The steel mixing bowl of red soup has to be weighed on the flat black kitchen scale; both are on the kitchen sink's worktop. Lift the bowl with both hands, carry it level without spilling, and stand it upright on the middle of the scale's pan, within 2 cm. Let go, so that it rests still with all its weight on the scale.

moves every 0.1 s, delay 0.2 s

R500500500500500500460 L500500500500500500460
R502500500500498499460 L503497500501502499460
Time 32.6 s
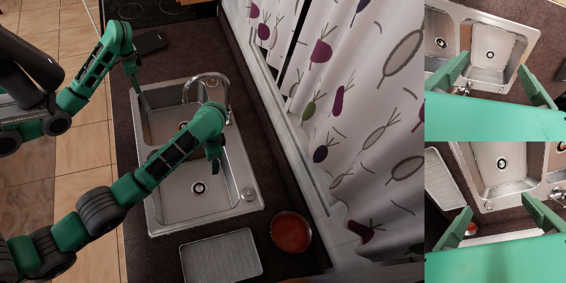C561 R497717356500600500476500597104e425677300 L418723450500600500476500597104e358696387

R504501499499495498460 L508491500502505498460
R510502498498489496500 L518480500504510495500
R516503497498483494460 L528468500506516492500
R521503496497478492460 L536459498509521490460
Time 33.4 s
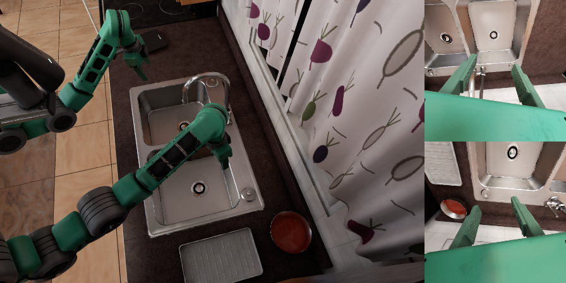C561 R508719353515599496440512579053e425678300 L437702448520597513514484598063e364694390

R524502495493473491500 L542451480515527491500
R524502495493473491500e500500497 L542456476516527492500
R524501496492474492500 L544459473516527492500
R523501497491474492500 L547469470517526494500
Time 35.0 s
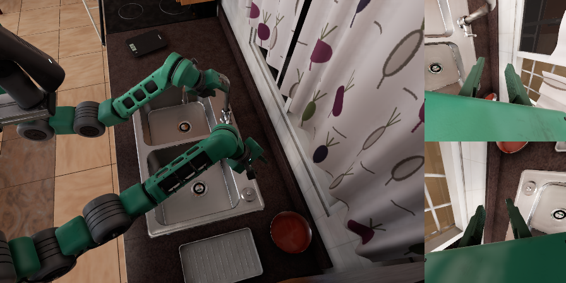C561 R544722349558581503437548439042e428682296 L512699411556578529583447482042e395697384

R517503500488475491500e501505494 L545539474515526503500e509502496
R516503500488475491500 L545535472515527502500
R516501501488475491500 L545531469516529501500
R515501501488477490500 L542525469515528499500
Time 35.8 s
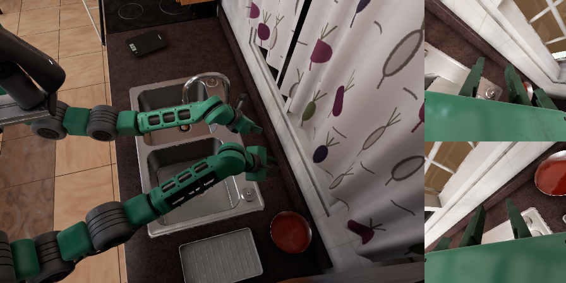C561 R556723349569569521500529404042e429685291 L546721387571569514545471416042e408693379

L503502498
R500500501500499500500 L500502501500501500500
hold
hold
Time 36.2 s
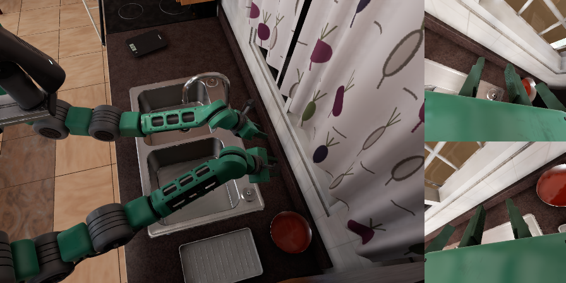C561 R557722349570568523506526404042e429685291 L549722385573568511539473412042e409693378

hold
hold
B500500495
L500500500 B500500481
B500501464
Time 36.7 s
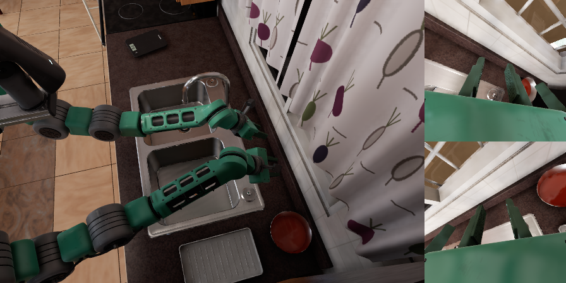C561 R557723349570568523506526404042e429685291 L549722385573568511538473412042e409693378

B501501448
B501501439
B501501436
B500501438
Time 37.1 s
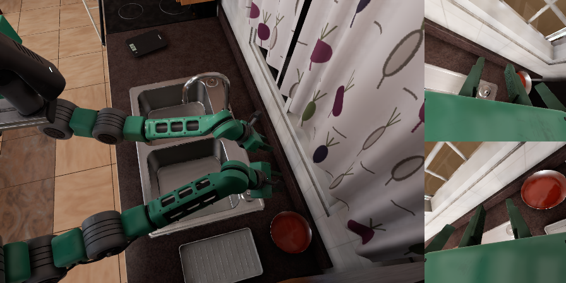C561 R559723326572568515495527404042e424685282 L555722363573568502528473408042e417693372

B500501447
B500501461
B500500478
hold
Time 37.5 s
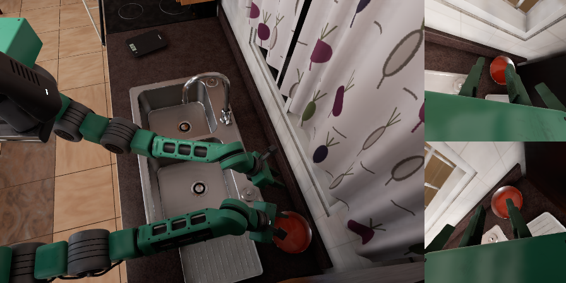C561 R557723292573568502478527406042e417685273 L559722329573568490511473404042e424693363

R500500500
hold
hold
hold
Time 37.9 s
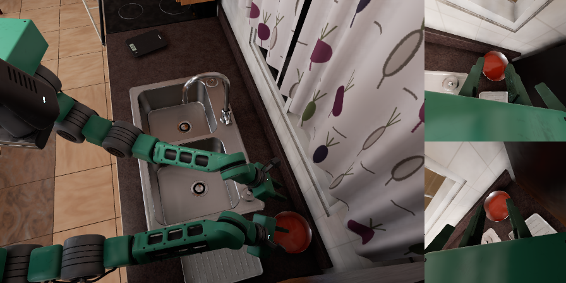C561 R556723288573568500476527407042e417685273 L559722325573568488509473404042e425693362

hold
R500503500e500503500 L500503500e500503500
R500509500e500509500 L500509500e500509500
R500517500e500517500 L500517500e500517500
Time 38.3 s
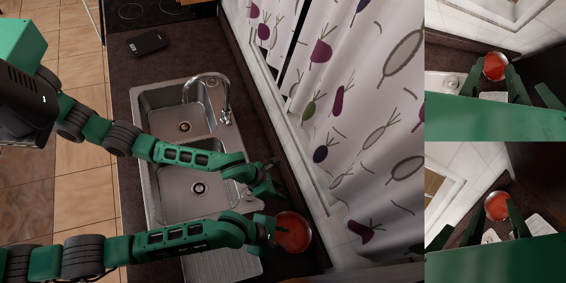C561 R556723288573568500476527407042e417685273 L559723325573568488509473404042e425693362

R500523500e500522500 L500523500e500522500
R500528500e500525500 L500528500e499525500
R500528500e500525500 L500528500e499525500
R500526500e500525500 L500526500e499525500
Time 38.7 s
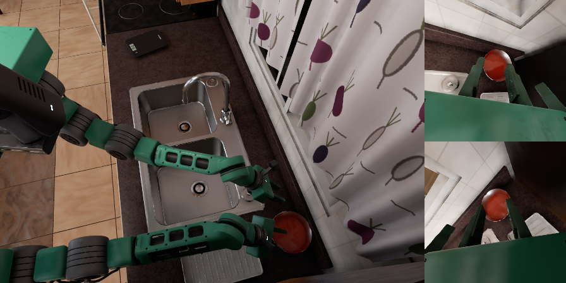C561 R556732288573568500476527407042e417693273 L559731325573568488509473404042e425701362

R500525500e500525500 L500524500e500524500
R500523500e500524500 L500523500e500524500
R500524500e500524500 L500524500e500524500
R500523500e500524500 L500524500e500524500
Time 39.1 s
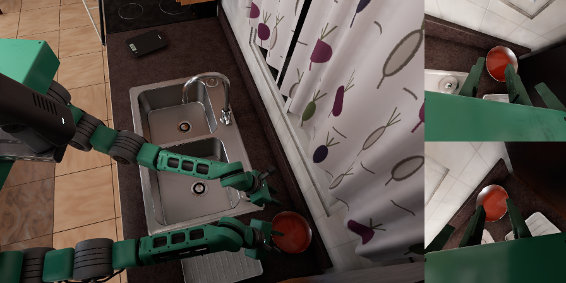C561 R556742288573568500476527407042e417703273 L559742325573568488509473404042e425711362

R500523500e500523500 L500523500e500523500
R500522500e500522500 L500522500e500522500
R500522500e500522500 L500522500e500522500
R499522500e500522500 L500522500e500522500
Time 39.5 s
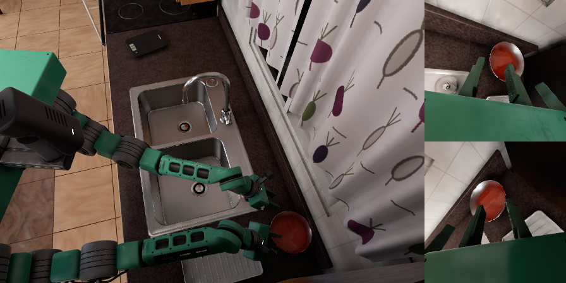C561 R556751288573568500476527407042e417713273 L559751325573568488509473404042e425721362

R500520500e500521500 L500520500e500521500
R500515500e500519500 L500515500e500520500
R500508500e500512500 L500508500e501514500
Le501506500
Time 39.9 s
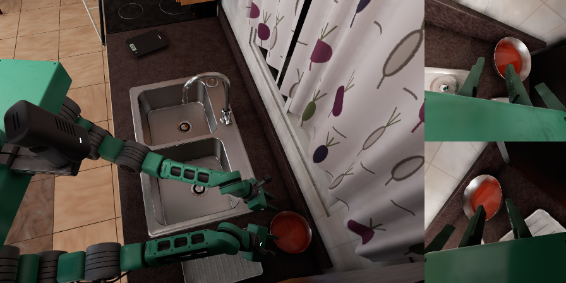C561 R556759288573568500476526407042e417721273 L559759325573568488509473404042e425729362

hold
hold
hold
hold
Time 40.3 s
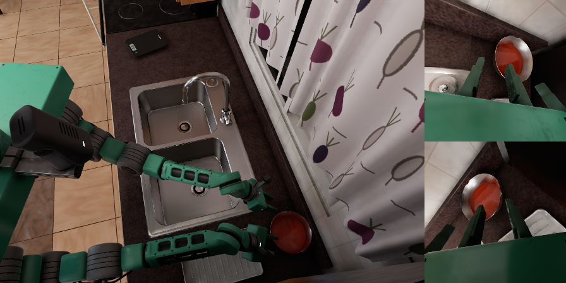C561 R556760288573568500476526407042e417722273 L559760325573568488509473404042e425731362

R506502499 L506502499
R514505497 L514505497500500499500
R525512494501501500500 L526511495500500497500
R533518492 L534518493499500496500
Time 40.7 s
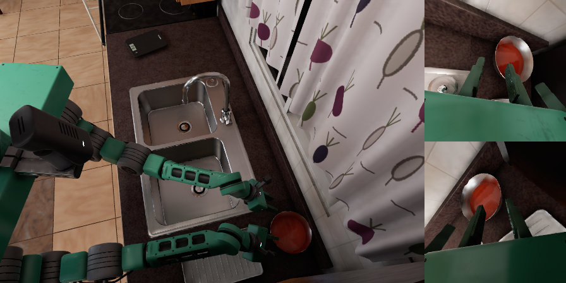C561 R558761287573568500476526407042e419721273 L562761324573568488509473404042e427729362

R532525493 L533525493499500497500
R528527495500501499487 L529527495500500498487
R519525498 L519524497500500499500
R511519499 L511519498
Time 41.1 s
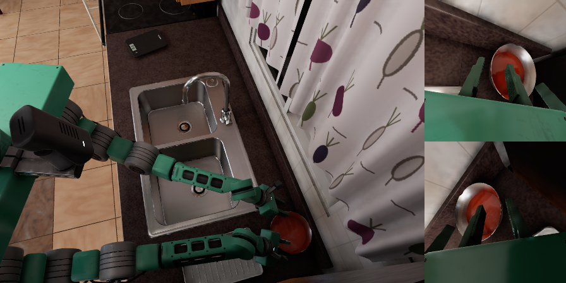C561 R571770285573568500475527407042e431714273 L575769322575565488508473404042e437720359

R505509500e505506500 L504510499e507490498
R501505500 Le503494499
L500501500
R500500500500500500471 L501499500500500500471
